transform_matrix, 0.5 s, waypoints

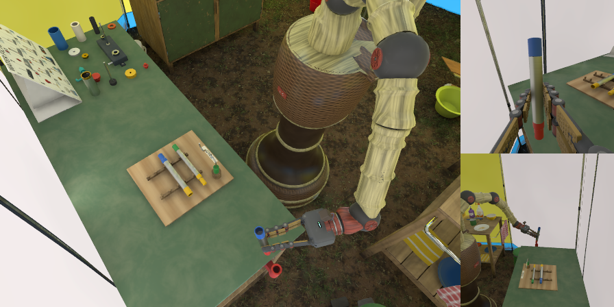R 594 500 163, 94 -27 -21, -30 -95 -8, 23. Base. Camera 798 630 1000, -26 -44 -86, -88 48 2
matrix: 0.176 -0.295 0.939 0.594 -0.137 -0.952 -0.273 0.500 0.975 -0.081 -0.208 0.163; gripper: 0.023
base: 0.000 0.000 0.000

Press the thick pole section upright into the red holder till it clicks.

matrix: 0.014 -0.075 0.997 0.565 -0.002 -0.997 -0.075 0.559 1.000 -0.001 -0.015 0.147; gripper: 0.000
